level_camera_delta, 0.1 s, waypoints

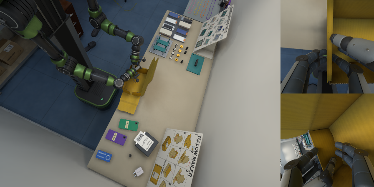R 63 978 570, 55 62 56, -43 79 -44, 43, tips 0 -32 146, 12 28 147, -12 28 147. L 41 992 612, 11 99 -12, -37 -7 -93, 7, tips 0 16 145, 12 -9 146, -12 -7 146. Base. Camera 1887, 7 93 36, 100 -8 0

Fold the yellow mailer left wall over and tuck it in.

R499518502496501504486t500529491i500500500m500500500 L502500500500500500494t500495498i500504498m500502500 B500500501
